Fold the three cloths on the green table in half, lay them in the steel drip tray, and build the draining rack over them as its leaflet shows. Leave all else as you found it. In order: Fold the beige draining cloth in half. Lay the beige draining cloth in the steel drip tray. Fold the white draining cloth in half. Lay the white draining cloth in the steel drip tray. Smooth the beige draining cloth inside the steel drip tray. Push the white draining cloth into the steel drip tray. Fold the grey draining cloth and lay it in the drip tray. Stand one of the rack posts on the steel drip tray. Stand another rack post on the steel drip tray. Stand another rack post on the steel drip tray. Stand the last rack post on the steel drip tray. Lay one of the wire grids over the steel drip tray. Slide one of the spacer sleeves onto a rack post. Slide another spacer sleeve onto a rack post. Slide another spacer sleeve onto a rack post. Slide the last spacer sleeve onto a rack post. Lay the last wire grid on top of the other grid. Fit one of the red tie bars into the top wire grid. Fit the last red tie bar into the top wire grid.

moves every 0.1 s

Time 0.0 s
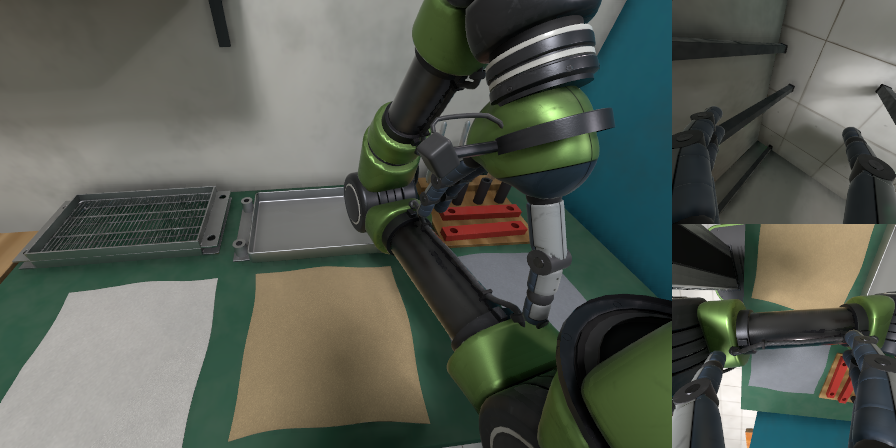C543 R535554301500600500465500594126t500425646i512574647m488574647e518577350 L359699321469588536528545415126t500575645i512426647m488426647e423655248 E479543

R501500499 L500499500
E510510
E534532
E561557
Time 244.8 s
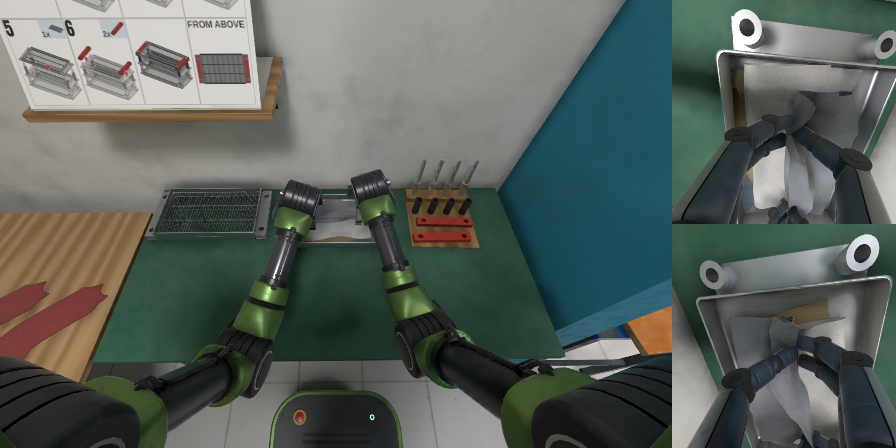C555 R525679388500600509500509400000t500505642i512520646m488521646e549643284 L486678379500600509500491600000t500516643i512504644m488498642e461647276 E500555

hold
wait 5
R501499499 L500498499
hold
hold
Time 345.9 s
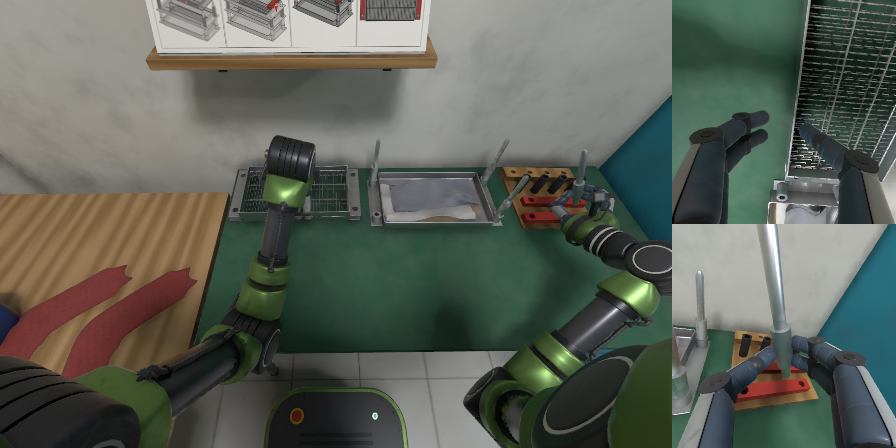C555 R640630362537519591587460473013t500484645i512515646m488514646e575655260 L484649370500600500501500600033t500526646i512476646m488475647e462647289 E500555

R479507487507502521500
R478507487507502520500
R477508488506501519500
R476508489505500517500
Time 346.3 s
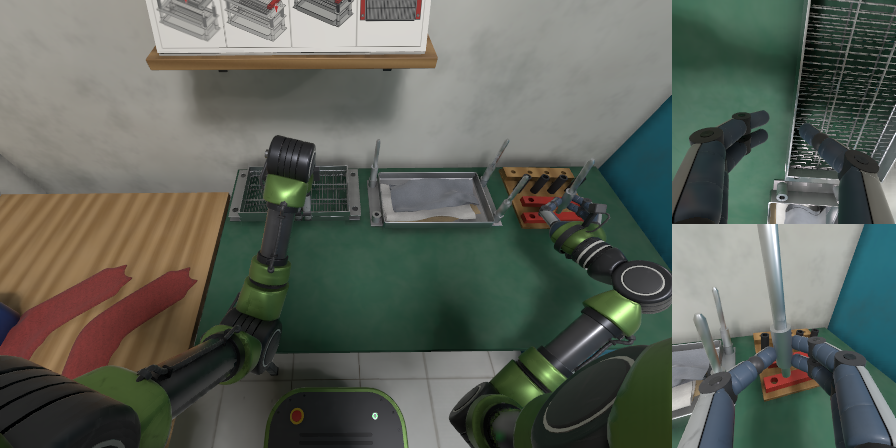C555 R633633358535521591593484468013t500484645i512515646m488514646e568657254 L484649370500600500501500600033t500526646i512476646m488475647e462647289 E500555

R476508491505499515500
R482506494
R490503496502500505500
hold
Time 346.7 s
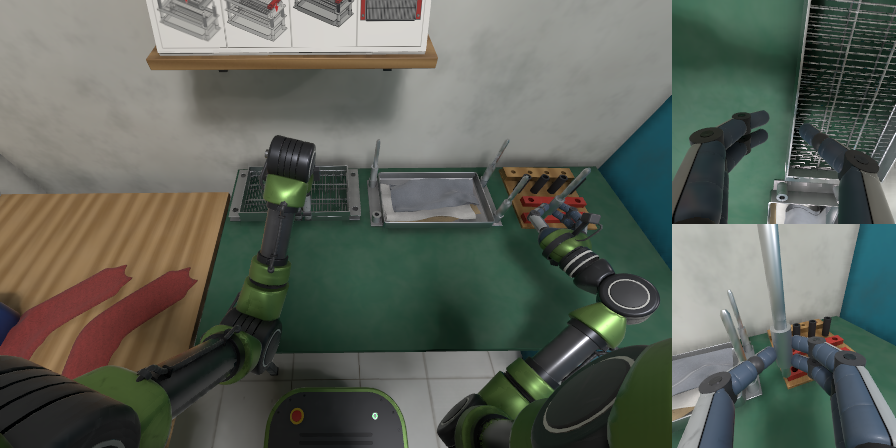C555 R627635356531521593595498468013t500484645i512515646m488514646e563658250 L484649370500600500501500600033t500526646i512476646m488475647e462647289 E500555

hold
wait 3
R500499500
hold
hold
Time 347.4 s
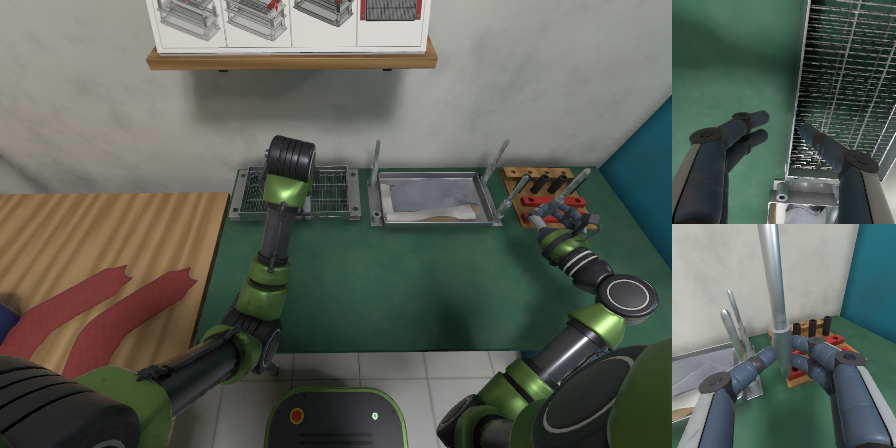C555 R627635356531521592595499468013t500484645i512515646m488514646e563658250 L484649370500600500501500600033t500526646i512476646m488475647e462647289 E500555

R499499500
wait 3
R495499499500499500500
R490499498
R483500498500498500500
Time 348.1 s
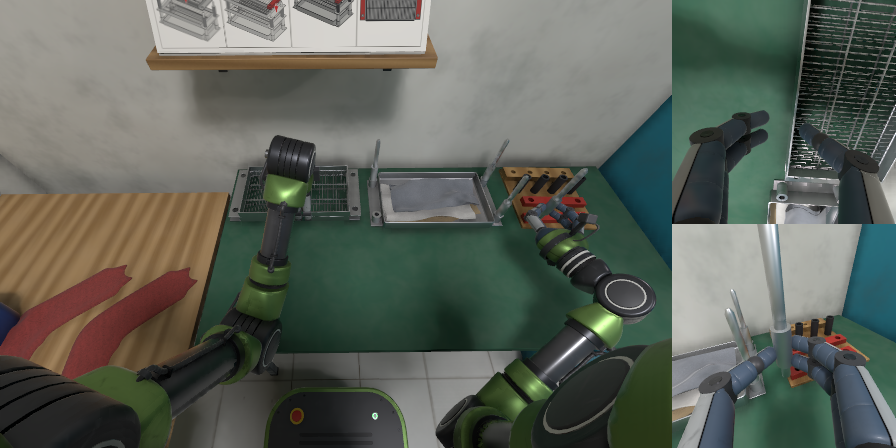C555 R625635356531521593595499469013t500484645i512515646m488514646e562658250 L484649370500600500501500600033t500526646i512476646m488475647e462647289 E500555

R478500498500497500500
R473500498501496500500
R468501498501495500500
R463501498500495499500
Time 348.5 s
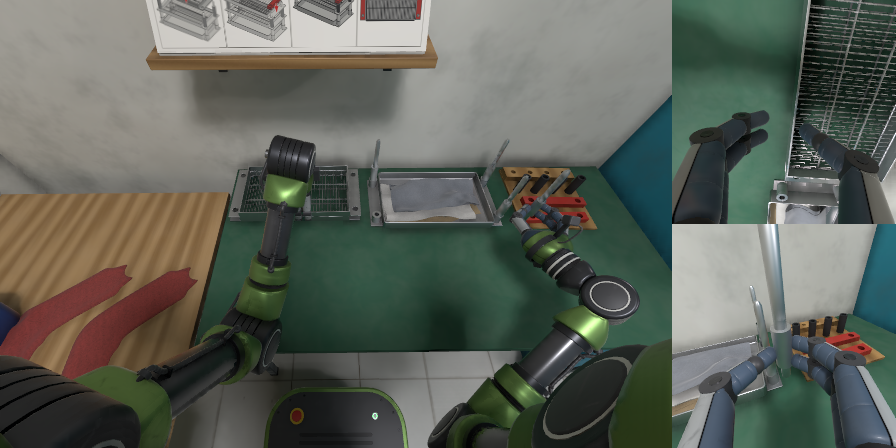C555 R615636355526521594596499473013t500484645i512515646m488514646e558658247 L484649370500600500501500600033t500526646i512476646m488475647e462647289 E500555

R460501499500494499500
R457502500500494500500
R455503500501493500500
R452503501501493500500
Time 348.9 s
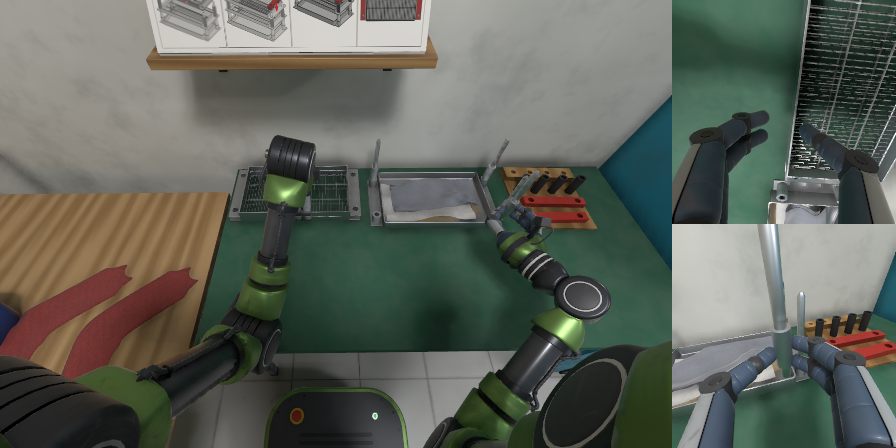C555 R601637356520521596598499480013t500484645i512515646m488514646e553658241 L484649370500600500501500600033t500526646i512476646m488475647e462647289 E500555

R450503502500493500500t500515494
R448503503500493500500
R447503504500493500500
R446504504500493500500
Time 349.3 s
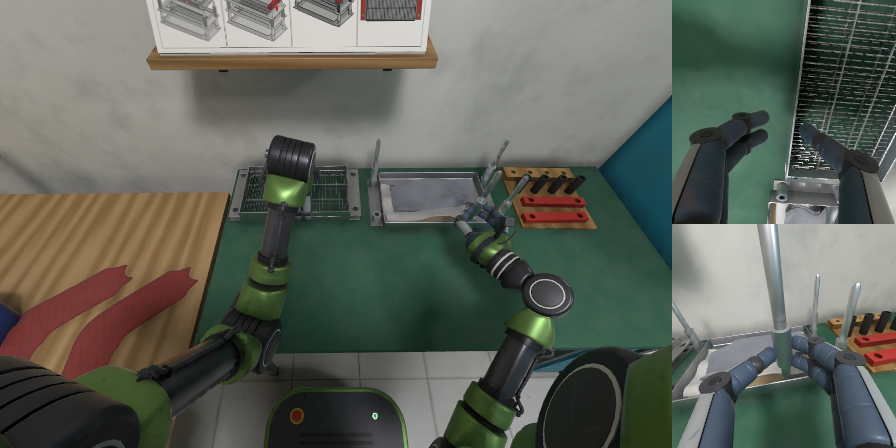C555 R583638358513521597599498487013t500484645i512515646m488514646e550657234 L484649370500600500501500600033t500526646i512476646m488475647e462647289 E500555

R445504505500493500500
R445504507500492500500
R445504508500492500500
R447504509501492500500
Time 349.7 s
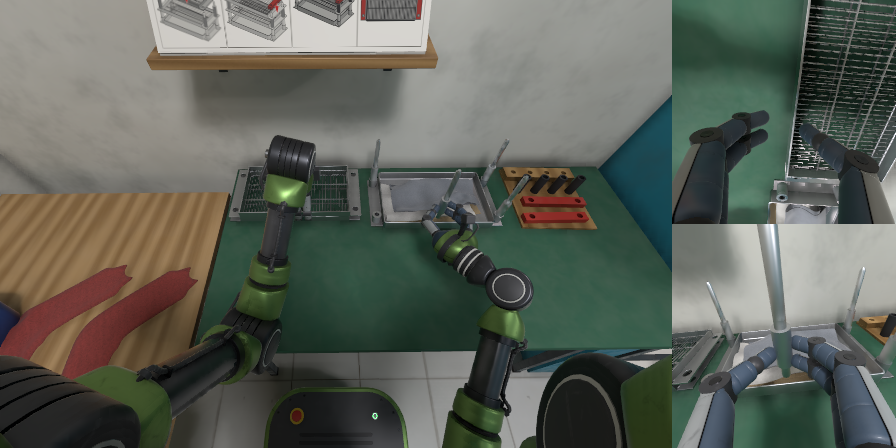C555 R564640361505521598600498496013t500484645i512515646m488514646e551656229 L484649370500600500501500600033t500526646i512476646m488475647e462647289 E500555

R449505509501493500500
R452506510500493500500
R453506511500493500500
R454505513500494500500
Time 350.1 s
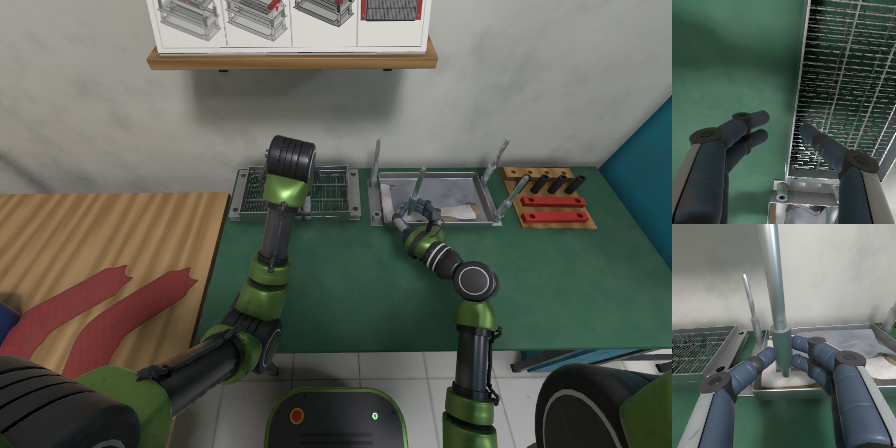C555 R548642365497521598600498503013t500484645i512515646m488514646e555656229 L484649370500600500501500600033t500526646i512476646m488475647e462647289 E500555

R454505514500495500500
R458505515500496501500
R463506514500496500500
R473507510500496500500
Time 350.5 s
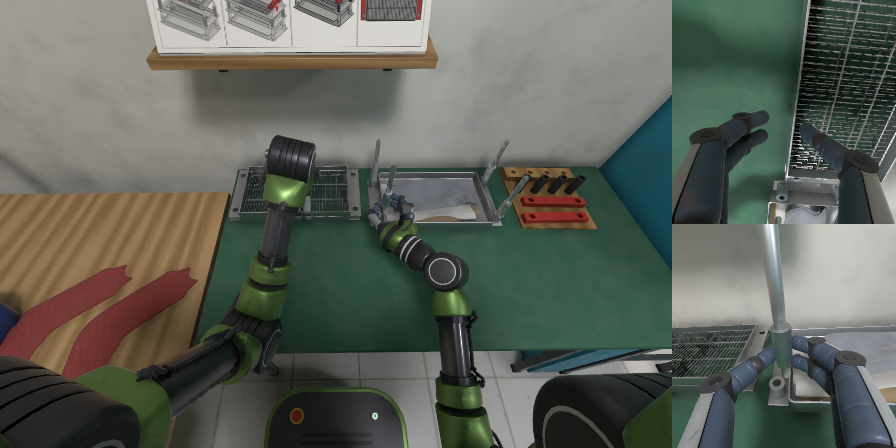C555 R534644370493521597600498508013t500484645i512515646m488514646e558657233 L484649370500600500501500600033t500526646i512476646m488475647e462647289 E500555

R483508506
R492510502
R497512500
R499509499
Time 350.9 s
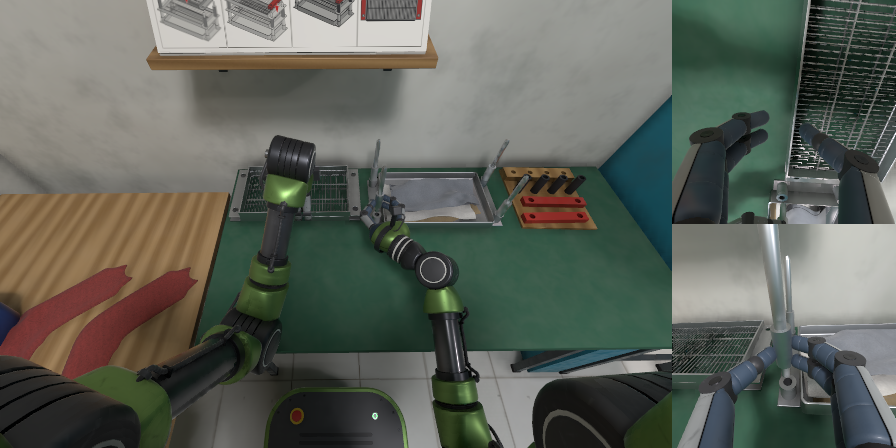C555 R531648371491521597600498509013t500484645i512515646m488514646e558657235 L484649370500600500501500600033t500526646i512476646m488475647e462647289 E500555

hold
hold
hold
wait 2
R500500499499500501500
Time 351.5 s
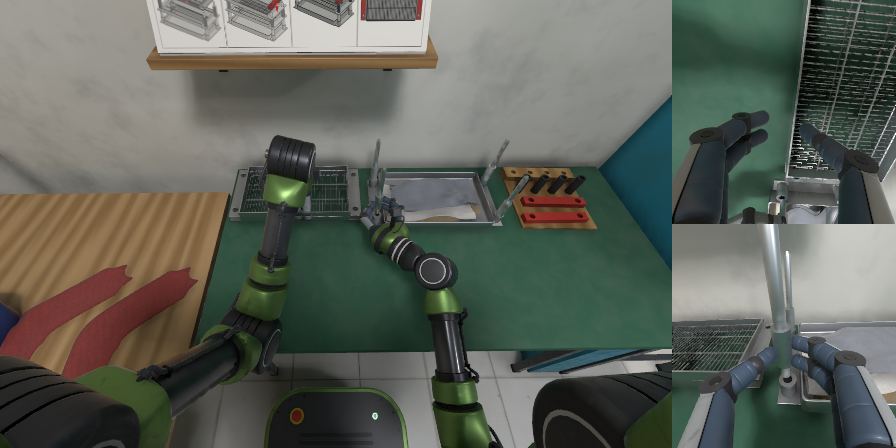C555 R531649371491521597600499510013t500484645i512515646m488514646e559657235 L484649370500600500501500600033t500526646i512476646m488475647e462647289 E500555

R501501499
R501501499498500501500
R501501499
R500500499498500500500
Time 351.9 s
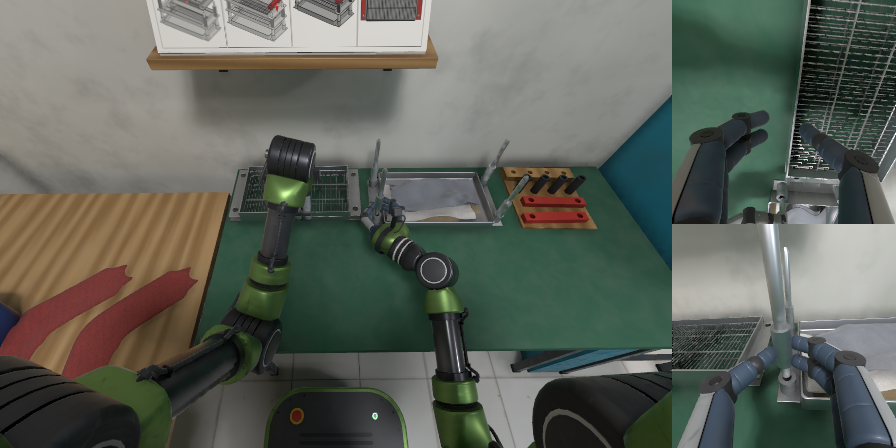C555 R531650371491523597600500510013t500484645i512515646m488514646e558657235 L484649370500600500501500600033t500526646i512476646m488475647e462647289 E500555

hold
R500499499
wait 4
R500500498
hold
